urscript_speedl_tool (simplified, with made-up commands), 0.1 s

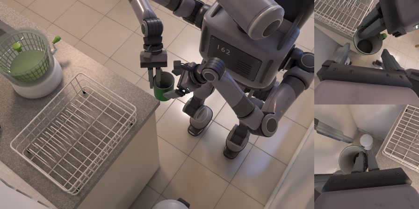R -43 1034 619, 1 79 -61, -100 0 -2, 14. L 21 1027 615, -62 76 21, 32 0 95, 94. Camera 1299, -3 89 46, 100 3 0

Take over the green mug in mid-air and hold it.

right: speedl(in_tool([0.000, 0.000, 0.000, 0.00, 0.00, 0.00]), a=5)
right: rq_move(255)
left: speedl(in_tool([-0.007, 0.002, 0.144, 0.00, 0.00, 0.00]), a=5)
left: rq_move(0)
